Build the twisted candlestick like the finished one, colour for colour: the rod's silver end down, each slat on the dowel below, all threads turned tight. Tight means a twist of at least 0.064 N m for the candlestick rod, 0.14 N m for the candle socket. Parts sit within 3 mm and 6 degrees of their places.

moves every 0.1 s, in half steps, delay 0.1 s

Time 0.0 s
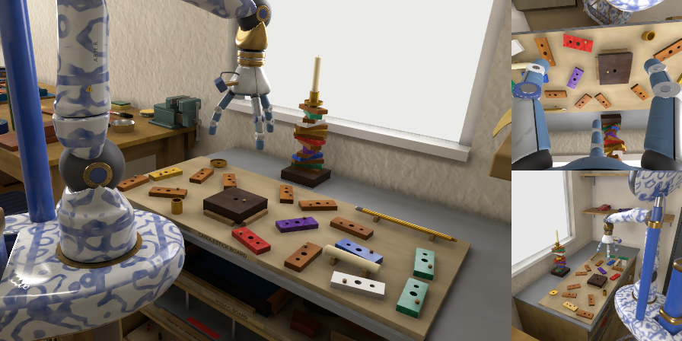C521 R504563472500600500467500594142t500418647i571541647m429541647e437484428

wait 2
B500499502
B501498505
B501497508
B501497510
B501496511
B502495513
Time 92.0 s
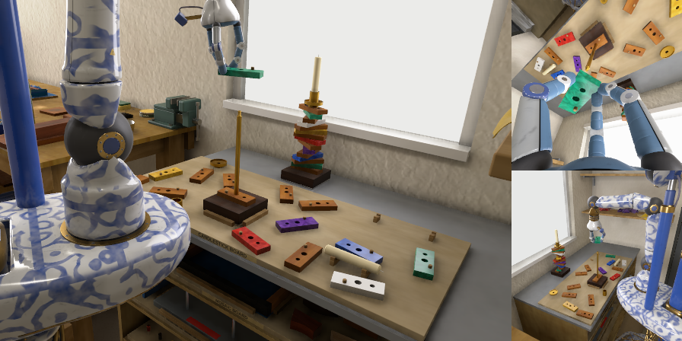C521 R490530498519598495520501598025t500457649i507506647m492505647e443470428

R500546500498500499500
R500564500496498500500
R499570502
R498568499
R498556499
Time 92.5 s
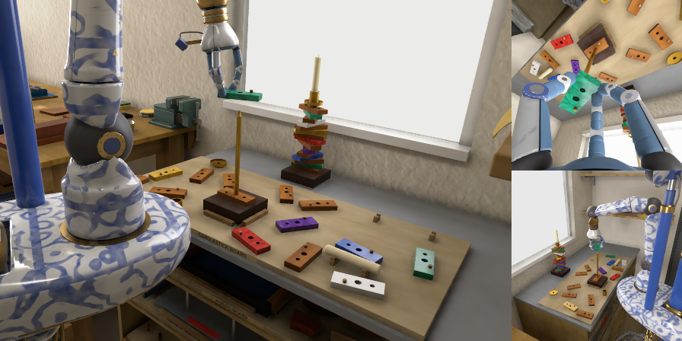C521 R490546498519598493519503598025t500457649i507506647m492505647e445470430

R500546500
R500532500
R500518500
hold
R500502500
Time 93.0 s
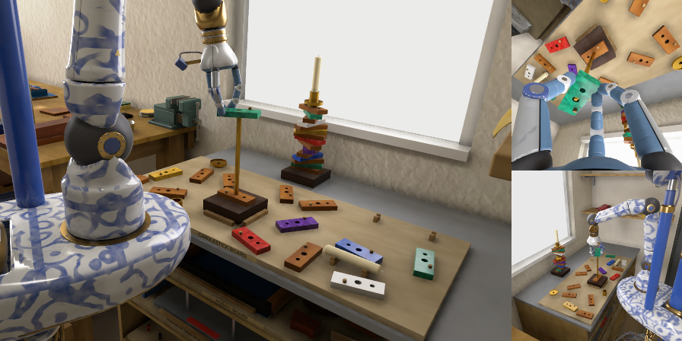C521 R490554498519598493519503598025t500457649i507506647m492505647e446470431

R500500500
hold
hold
hold
R500496500498500499500
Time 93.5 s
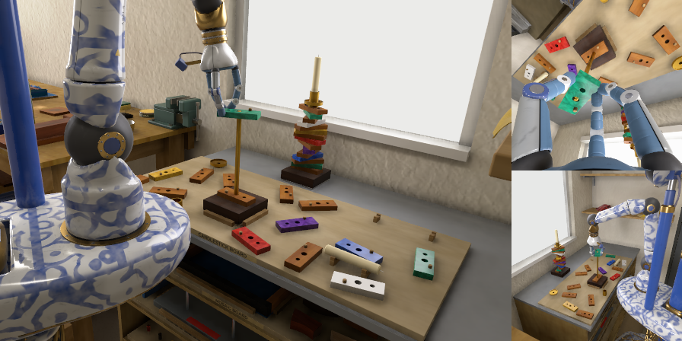C521 R490554498519598493519503598025t500457649i507506647m492505647e446470431

hold
R503496499
R506498499
R503500499
R500502500
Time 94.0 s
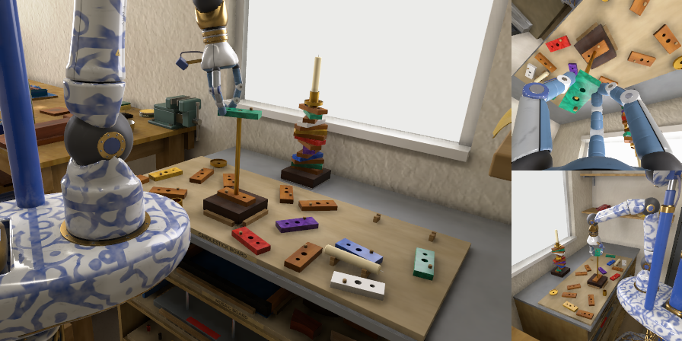C521 R490554498519598493519503598025t500457649i507505647m492505647e446470431

R501504498
R501506498
hold
hold
hold
R504508500500498500500
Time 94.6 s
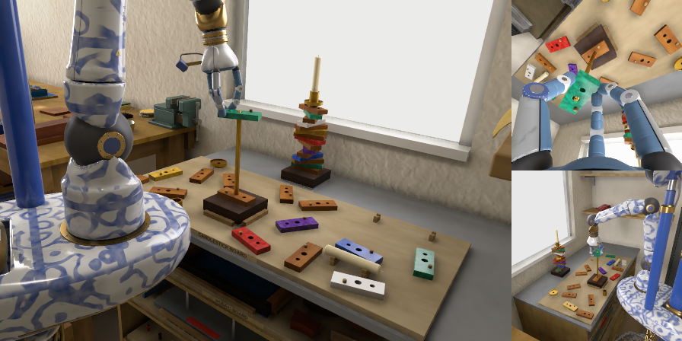C521 R490555498519598493519504598025t500457649i507505647m492505647e446470431

R506522502501498503500
R504542500
R504562500501500503500
R504578500
R504586500502500501500
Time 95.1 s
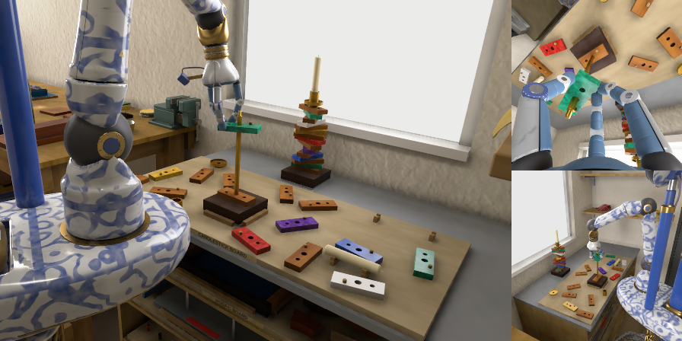C521 R490565498518598493519504598025t500456649i507505647m493504647e449471434

R504590500502500501500
R504590500
R506592499
R506588499502500501500
R506584499
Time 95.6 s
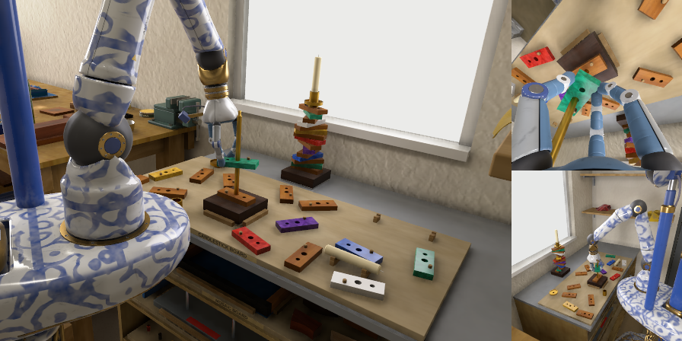C521 R490588499517598493520504598025t500456649i507504647m493504647e458474443

R506574499502498501500
R506554499
R506536499
R506524499
R506518499499500497500
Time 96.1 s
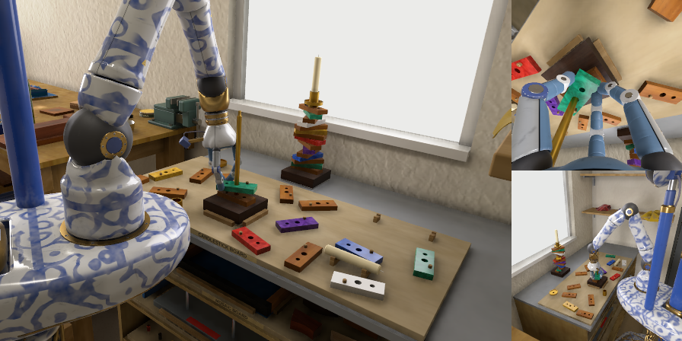C521 R490603499516599493520504598025t500456649i508504647m493504647e465479452

R506514502500502496500
R506512502500502496500
R506508499
hold
hold
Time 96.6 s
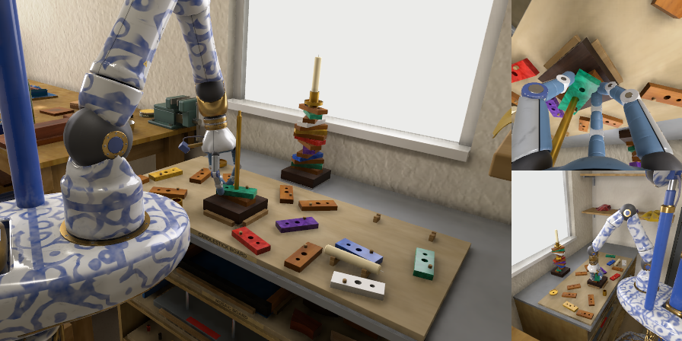C521 R490605499518598493522503597025t500456649i508504647m493504647e465480454

Rt500516498i499500500m500501500
Rt500505500i499500500m500501500
Rt500499500i500499500m500499500
Rt500497500i501498500m499498500
R504502500t500497499i502499499m498499499
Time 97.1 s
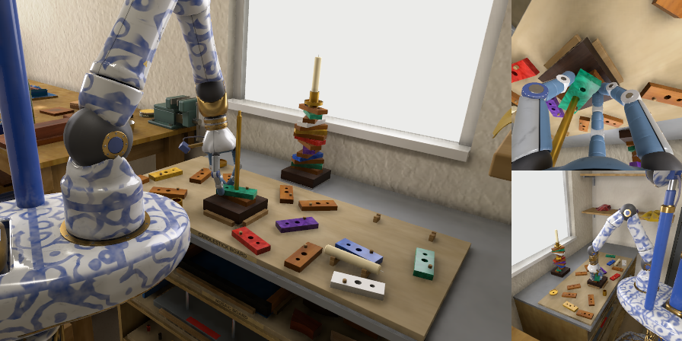C521 R491605499518598493522503598028t500454649i508506648m493505647e465480454

R503500499t500498500i503501500m497500500
R494492501t500496499i507504499m493503499
R485480505t500492498i518510499m484509500
R463470517500496500500t500490498i524514499m477514500
R447468535500492500500t500487499i527515500m473516500
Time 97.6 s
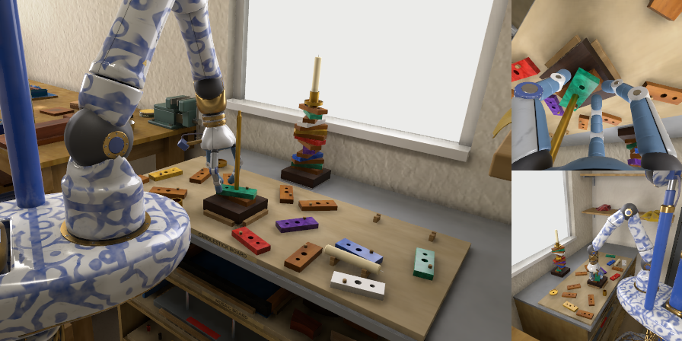C521 R489603499518598493521503598047t500447647i518511646m483510647e464479453

R440480566500480500500t500486500i523513500m475514500
R445496593500466500500i516509500m483510500
R454506608499454502500t500496500
R467508610501446503500t500501500
R509510601502434501500t500504500e543542544
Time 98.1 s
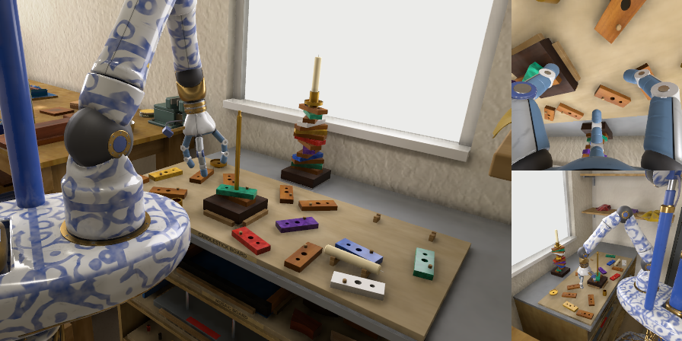C521 R474600524519598499488504599100t500432647i546527647m454526647e463484464

R552510589503426502500t500504500
R590510563503428502500t500505500
R612510537502434501500t500505500
R622510514502436501500t500505500
R625510498502436501500t500504500
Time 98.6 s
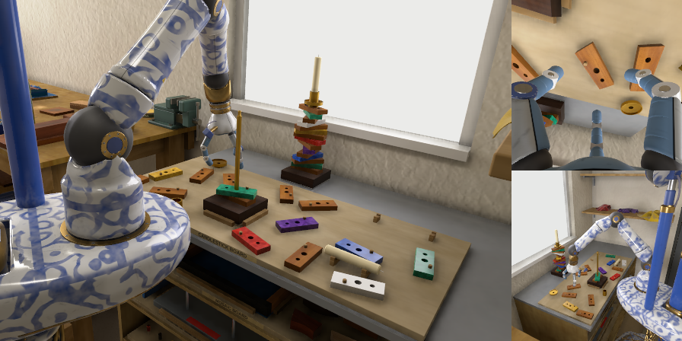C521 R496603540513599510431502572096t500440647i547527647m454527647e482495466

R621510478502436501500t500504500
R615510458500434500500t500504500
R595510430500436500500t500504500
R572510411499444502500
R548510404499456502500
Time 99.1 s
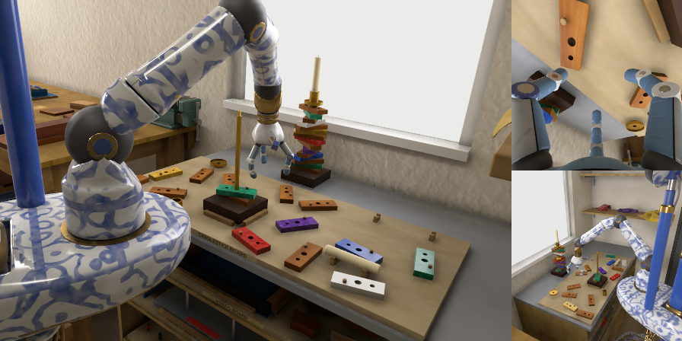C521 R523605526504599515403501522092t500445647i547527647m454527647e501502449

R528508413500468500500
R512506437500480500500
R504502460499490502500
R502502482499496502500
hold
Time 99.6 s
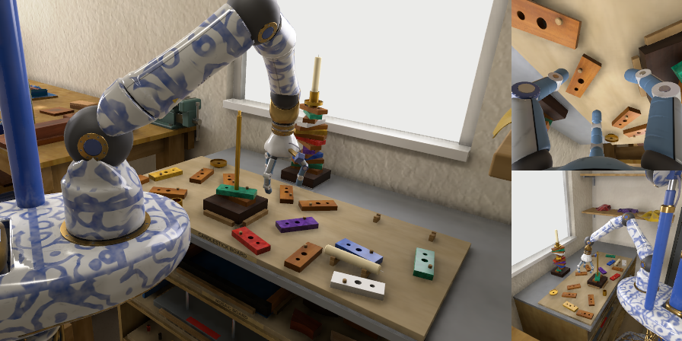C521 R527607512501599516400500505092t500446647i547527647m454527647e504501438

hold
hold
Rt500498500i488493500m513492500
Ri494497503m506496503
Ri494497503m506496503
Ri494496503m506497503
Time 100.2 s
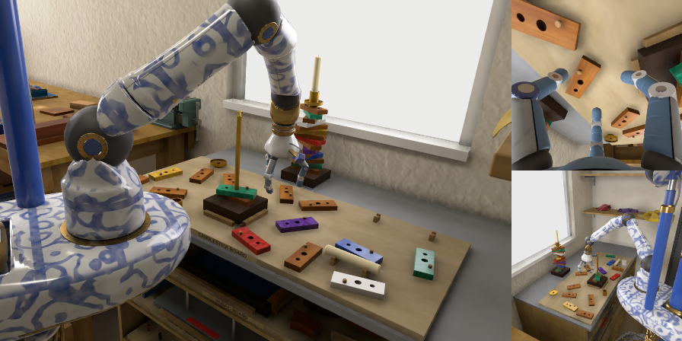C521 R527607512501599516400500505082t500444647i540523647m461522648e504501437

Ri492495502m509495502
Ri491495501m510494500
Ri490494500m511494499
Ri489494500m511494499
Ri489494499m510494499
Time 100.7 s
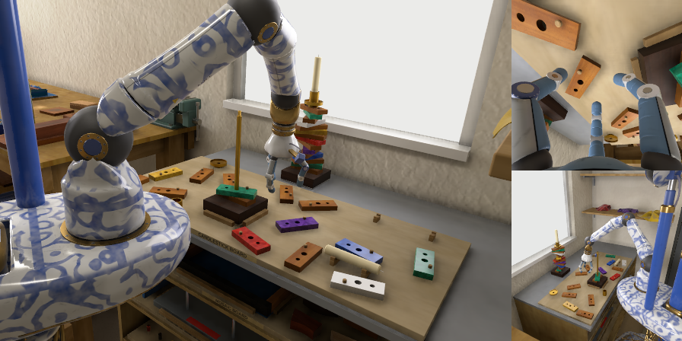C521 R527607512501599516400500505065t500444647i529517651m473516650e504501437

Ri489494499m510494499
Ri489493498m511494498
Ri489493497m511494497
Ri491494497
R499508497
